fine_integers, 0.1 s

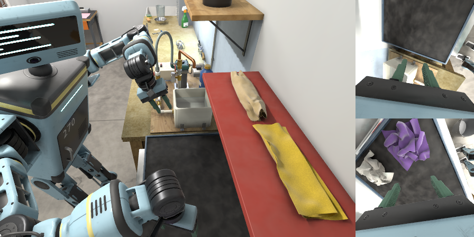R 575 -385 145, 14 3 -99, -97 22 -13, 80. L 476 51 213, 41 6 -91, -90 -14 -42, 40. Base. Camera 590 -599 746, -6 74 -67, 100 9 0
57549,-38458,14523,-18840,23451,-1004,8034,47565,5118,21321,-21135,18175,-3944,4042,0,0,0

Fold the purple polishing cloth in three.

57510,-38684,13922,-19140,23448,-1004,8034,47553,5114,21324,-21136,18176,-3946,4042,1,1,1
